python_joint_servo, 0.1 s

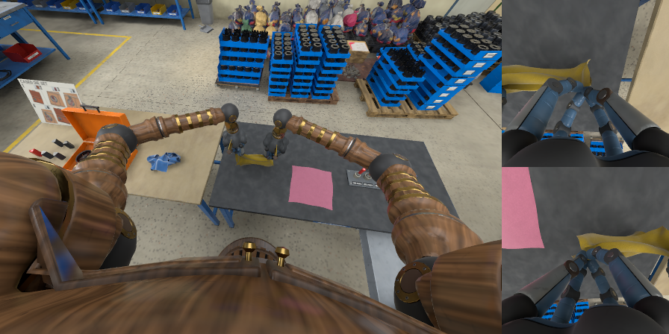R joints 30 60 -93 93 61 -86 19, 653 -30 952, 0 5 -100, 70 71 3, 2, tips 0 -7 182, 14 1 180, 1 15 179, -8 4 183. L joints 46 66 -101 99 66 -81 11, 654 172 953, 0 -5 -100, -71 71 -4, 0, tips 0 2 178, 17 -2 178, 0 -12 176, -13 -2 178. Torso joints 515. Base. Camera 107 11 1743, 50 7 -86, 15 -99 0
right.servo_j([0.528, 1.044, -1.622, 1.627, 1.061, -1.509, 0.327])
right.gripper.move(0.002)
right.move_thumb(0.000, -0.007, 0.182)
right.move_index(0.014, 0.001, 0.180)
right.move_middle(0.001, 0.015, 0.179)
right.move_ring(-0.008, 0.004, 0.183)
left.servo_j([0.807, 1.155, -1.770, 1.726, 1.150, -1.407, 0.199])
left.gripper.move(0.000)
left.move_thumb(0.000, 0.002, 0.178)
left.move_index(0.017, -0.002, 0.178)
left.move_middle(0.000, -0.012, 0.176)
left.move_ring(-0.013, -0.002, 0.178)
torso.move(0.515)
base.move(0.000, 0.000, 0.000)

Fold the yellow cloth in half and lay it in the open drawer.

right.servo_j([0.571, 1.011, -1.677, 1.700, 1.019, -1.504, 0.374])
right.gripper.move(0.000)
right.move_thumb(0.000, 0.015, 0.171)
right.move_index(-0.010, 0.000, 0.165)
right.move_middle(0.000, -0.007, 0.166)
right.move_ring(0.022, 0.000, 0.165)
left.servo_j([0.854, 1.133, -1.830, 1.797, 1.104, -1.392, 0.243])
left.move_thumb(0.000, -0.011, 0.170)
left.move_index(0.000, 0.000, 0.167)
left.move_middle(0.000, 0.004, 0.166)
left.move_ring(0.006, 0.000, 0.166)
